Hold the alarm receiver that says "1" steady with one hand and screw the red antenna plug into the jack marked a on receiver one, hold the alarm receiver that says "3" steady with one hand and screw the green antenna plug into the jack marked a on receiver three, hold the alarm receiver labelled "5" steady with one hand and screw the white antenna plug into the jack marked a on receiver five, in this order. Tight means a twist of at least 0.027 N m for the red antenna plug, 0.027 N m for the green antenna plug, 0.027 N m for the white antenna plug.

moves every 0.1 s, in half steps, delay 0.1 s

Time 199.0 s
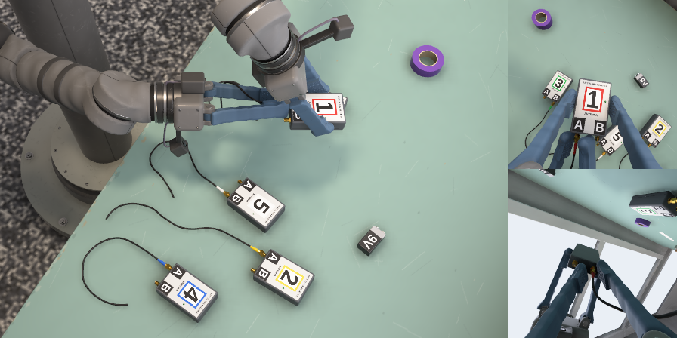C564 R514732390600508505492550586017e384754431 L528733387542591502504500400054e524661464

R500500500456496498500
R500498500410492494500e458504424
R500500500375490492500e445502397
R498500501362488491500e445494384
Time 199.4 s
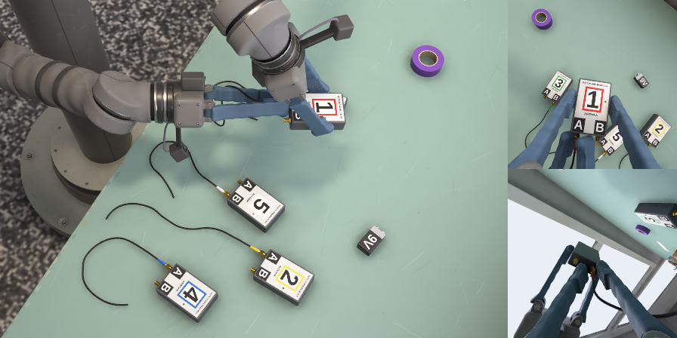C564 R514732390600508505491568573016e381754426 L528733387542591502504500400054e524661464

R498500501360488492500e448484383
R500500500358488493500e457474382
R499500498358488493500
R500500500359488490500
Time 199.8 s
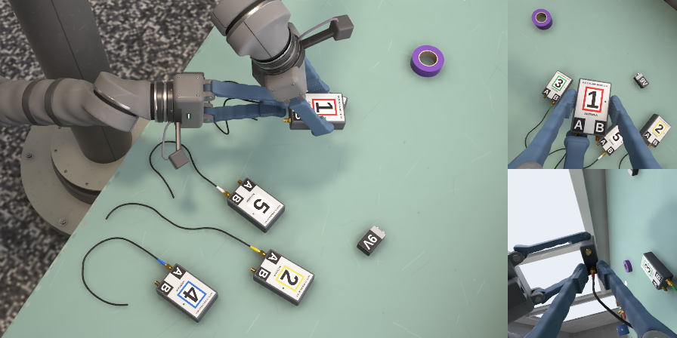C564 R514732390600508505492600495016e372752406 L528733386542591502504500400054e524661464

R498500501359486490500e478462410
R498502501360488492500e487474443
R498500501358488493500e494488474
R500500500358488493500e499496492
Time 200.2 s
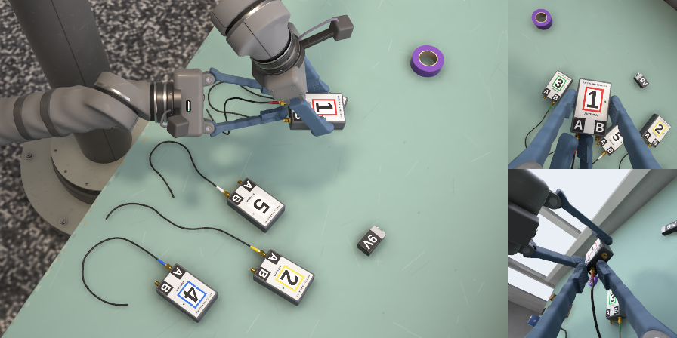C564 R514732390600508505499561421016e368746390 L528733386542591502504500400054e524661464

R500500500358488493500e499496492
R500500500358488493500e500496494
R500500500358488493500e499498498
R500500500358488493500e501500502
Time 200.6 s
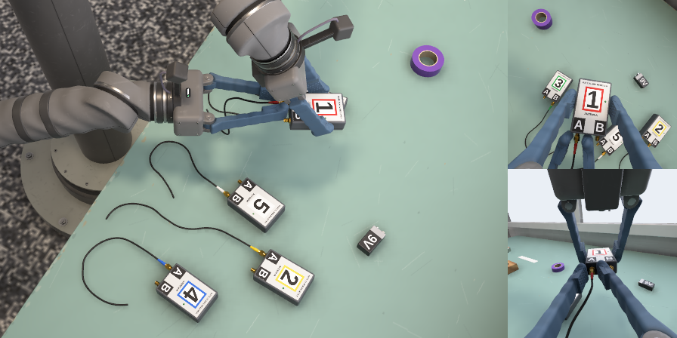C564 R514732390600508505506479403016e368746389 L528733386542591502504500400054e524661464

R500500500358488493500e501502502
R500500500358488493500e499498496
R500500500358488493500e500498494
R500500500357488491500e499498496
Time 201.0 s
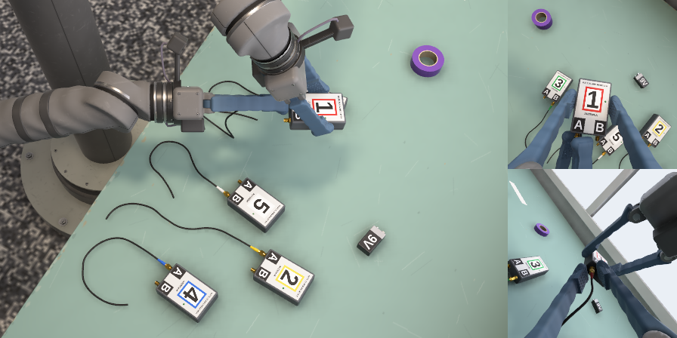C564 R514732390600508505510412454016e368746389 L528733386542591502504500400054e524661464

R500500500357488491500e500500500
R500500500358488493500e500496494
R500500500358488493500e497482469
R500500500362488493500
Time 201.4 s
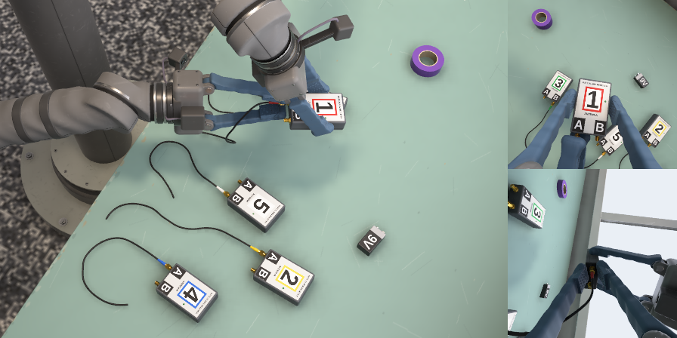C564 R514732390600508505505408538016e367745388 L528733386542591502504500400054e524661464

R500500500402492495500
R500500500447496497500
hold
hold
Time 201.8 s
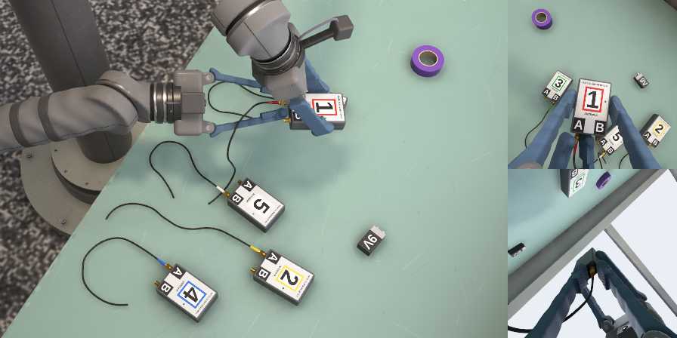C564 R514732390600508505500449586016e367741382 L528733386542591502504500400054e524661464

hold
R500500500500500500484
hold
hold
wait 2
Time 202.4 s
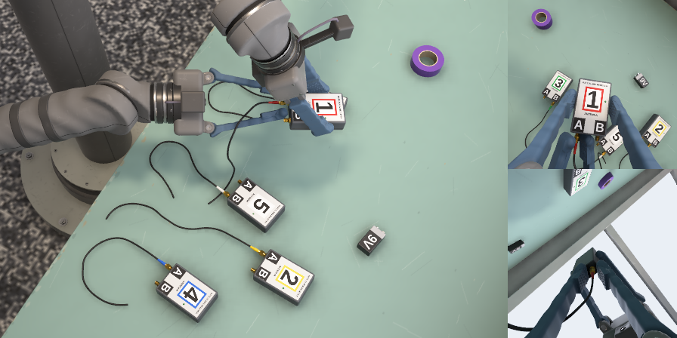C564 R514732390600508505499451587013e367741381 L528733386542591502504500400054e524661464

hold
R500500500506500500500
R500500500544504502500
R500500500590508506500
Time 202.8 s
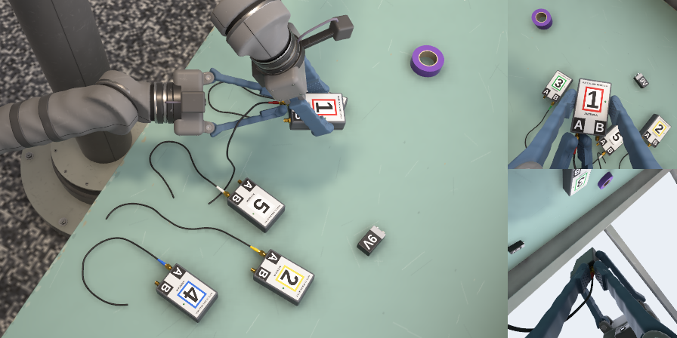C564 R514732390600508505500449586007e367741382 L528733386542591502505500400054e524661464

R500500500625510508500
R500500500640510508500
R500500500642512507500
R500500500642512507500
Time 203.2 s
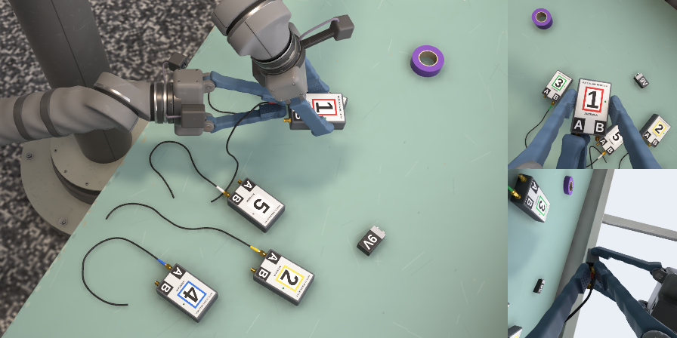C564 R514732390600508505506404529007e368747391 L528733386542591502505500400054e524661464

R500500500640512508500
R500500500640512508500
R500500500640512508500e549518622
R500498500642512507500e556510624
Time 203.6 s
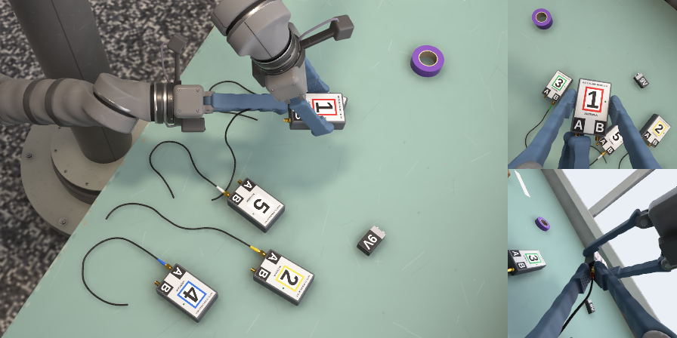C564 R514732390599508506510417445007e374753410 L528733386542591502505500400054e524661464

R500500500642512507500e555500610
R500500500642512507500e539496573
R500500500640512508500e518498536
R500500500640512508500e502500506
